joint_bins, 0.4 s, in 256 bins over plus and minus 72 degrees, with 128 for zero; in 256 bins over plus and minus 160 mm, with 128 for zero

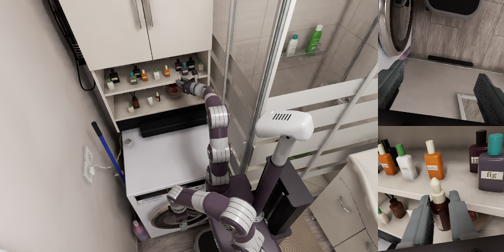R joints 97 8 7 102 -72 -36 -120, 117 -734 1220, 46 -87 -20, -88 -47 0, 24. L joints -48 15 -8 121 0 53 48, 280 -56 1000, 0 0 -100, 0 100 0, 94. Torso joints 630. Camera 293 330 2062, -13 -64 -76, -97 24 -4

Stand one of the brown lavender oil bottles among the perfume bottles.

128 134 121 118 113 129 147 0 128 128 128 128 128 128 128 255 128
